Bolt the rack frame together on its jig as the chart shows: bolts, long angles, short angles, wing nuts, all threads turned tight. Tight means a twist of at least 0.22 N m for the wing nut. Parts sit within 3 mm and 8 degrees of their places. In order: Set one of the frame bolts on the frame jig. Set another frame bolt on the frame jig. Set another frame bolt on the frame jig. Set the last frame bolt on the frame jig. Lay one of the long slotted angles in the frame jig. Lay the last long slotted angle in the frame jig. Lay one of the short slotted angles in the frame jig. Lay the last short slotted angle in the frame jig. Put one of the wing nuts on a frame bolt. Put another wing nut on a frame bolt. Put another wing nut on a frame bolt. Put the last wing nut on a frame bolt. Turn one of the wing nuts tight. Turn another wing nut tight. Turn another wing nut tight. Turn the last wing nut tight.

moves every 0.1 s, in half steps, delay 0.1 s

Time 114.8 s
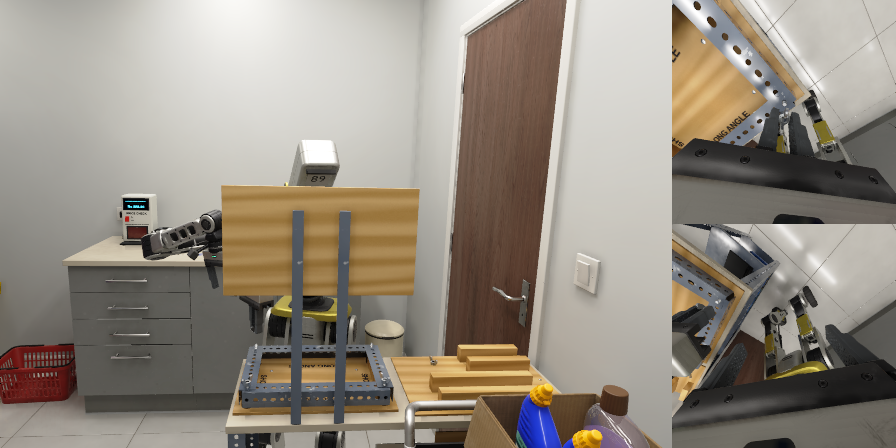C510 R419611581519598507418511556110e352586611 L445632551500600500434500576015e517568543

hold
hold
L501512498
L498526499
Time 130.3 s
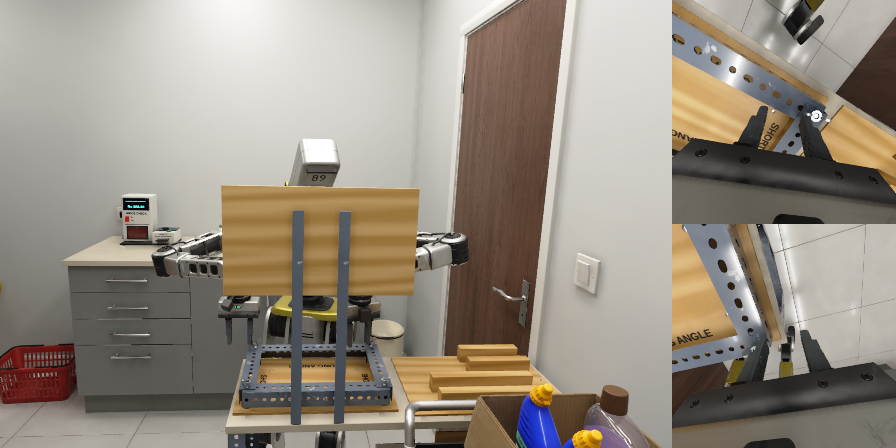C510 R434640550500600499400500494045e371592585 L518641553500600505593498537045e587572569

R545498519 L537500531
R544500484 L546502499
R534500460 L545500473
R513500448 L530500452
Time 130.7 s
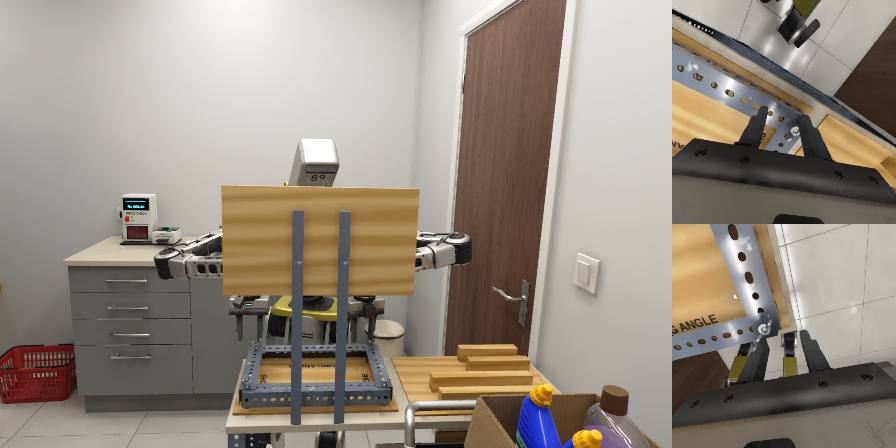C510 R441641554500600500400500494044e375593582 L523641560499600505593499537044e593574577

R491500443 L508500442
R470500458 L483500449
R456500485 L465500471
R456500516 L456498502
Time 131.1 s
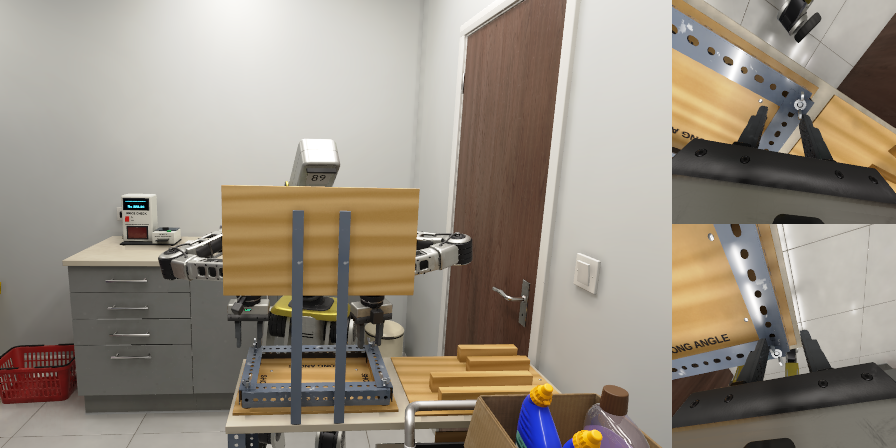C510 R441641544500600501400500493045e378592580 L526641550499600506593498537045e591574575

R466500540 L455498527e475492470
R488500555 L470500548e493492490
R511500557 L492500556e508500509
R530498540 L517500549e525506530
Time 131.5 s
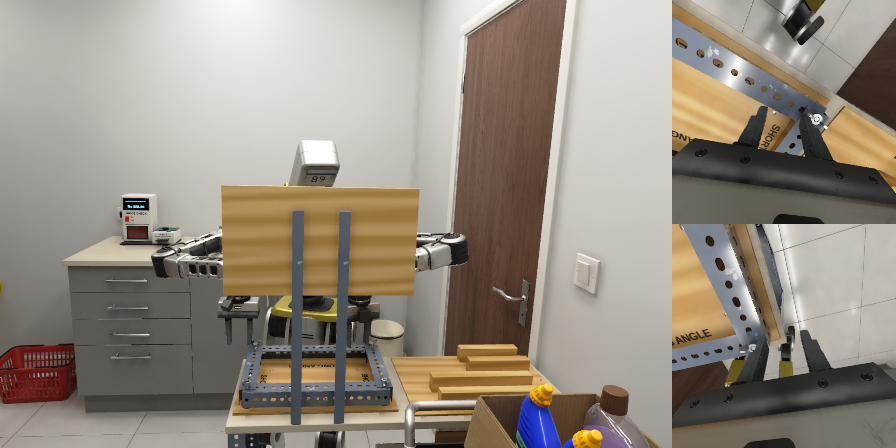C510 R434641551500600500400500494045e371592585 L518641554500600505593498537045e587572569

R544500513 L538500527e531506544
R544502484 L546502499
R534500462 L545500473
R513500448 L530500452
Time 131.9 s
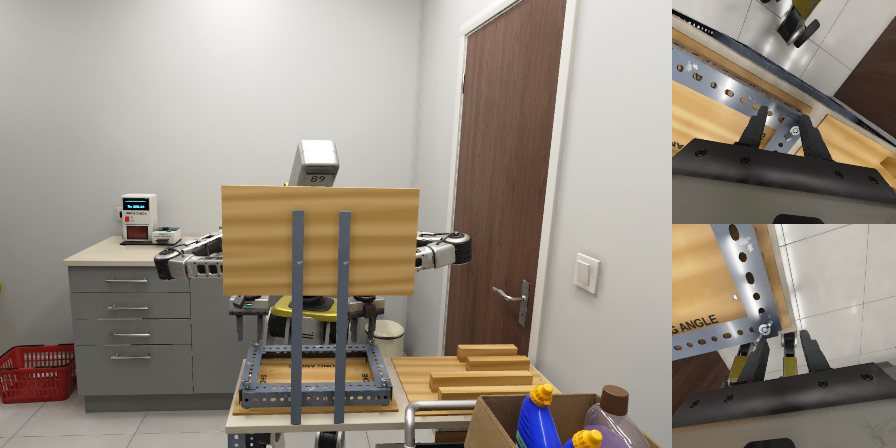C510 R441641554500600500400500493044e375593582 L524641560499600505593499537044e593574577

R491500443 L509500440
R470500458 L483502449
R457500483 L463500471
R456500515 L454498501
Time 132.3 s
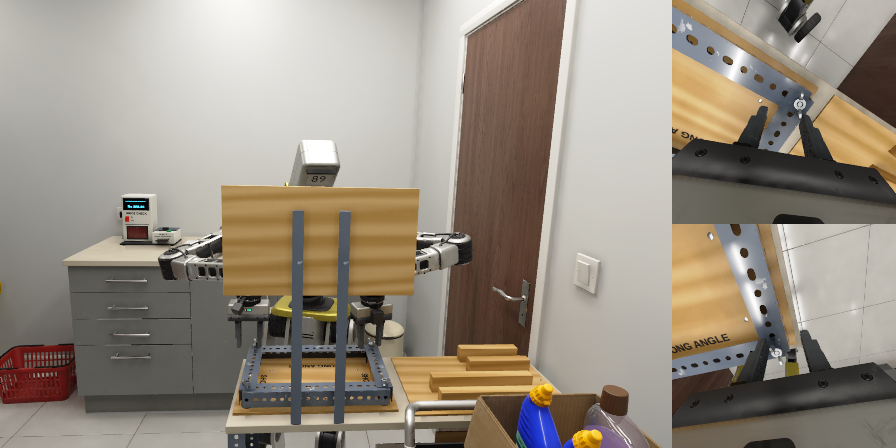C510 R441641545500600501400500493045e378592580 L526641550499600506593498537045e591573575

R466500540 L455498527
R486500554 L472500548
R509500557 L492500556
R532500542 L517500549
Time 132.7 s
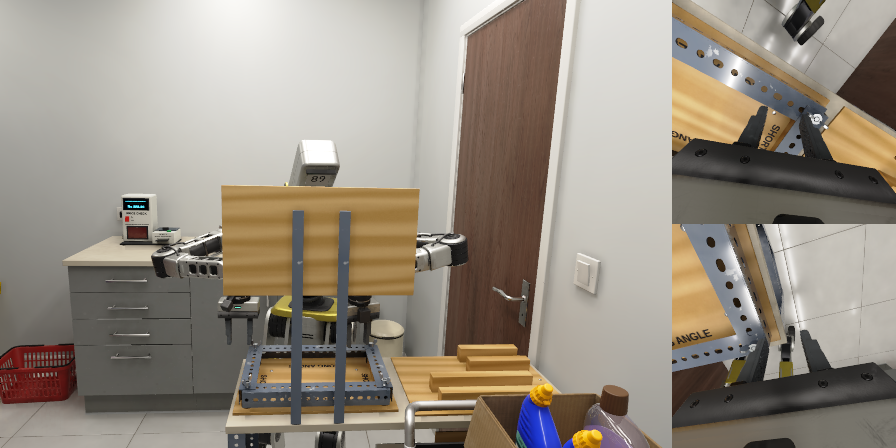C510 R434641551500600499400500494045e371592585 L518641554500600505593498537045e587573569

R543500516 L536500527
R544500485 L546502499
R536500462 L545500473
R515500446 L530500452
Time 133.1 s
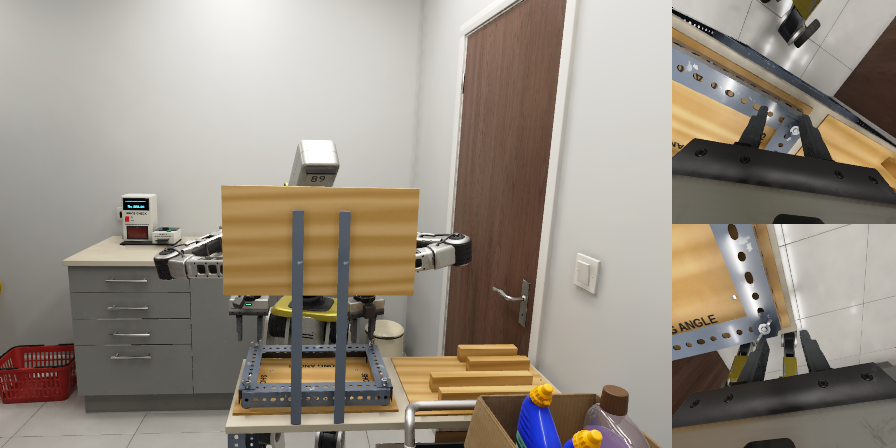C510 R441641555500600500400500494044e375593582 L523641560499600505593499537044e593574577

R491500443 L511500441e492490485
R468500458 L485500450e477484464
R457500483 L465500471
R456500515 L454500501
